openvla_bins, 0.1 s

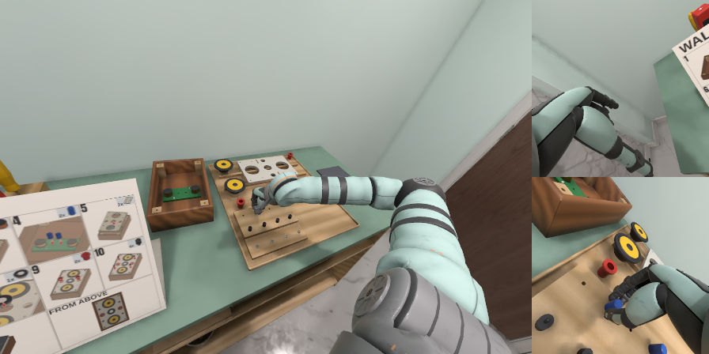R -29 108 640, -16 77 62, -44 -62 65, 9, tips 13 26 105, 20 48 106, 5 48 106. L -606 167 -25, -27 70 66, 77 57 -29, 61, tips 13 11 103, 13 -89 104, 5 -37 63. Base. Head -43 29. Camera 527, 16 -77 -62

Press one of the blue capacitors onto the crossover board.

128 128 128 128 128 128 0 129 131 127 127 126 127 128 127 127 128 128 128 128 128 128 193 128 128 128 128 128 128 128 128 128 128 128 128 128 128
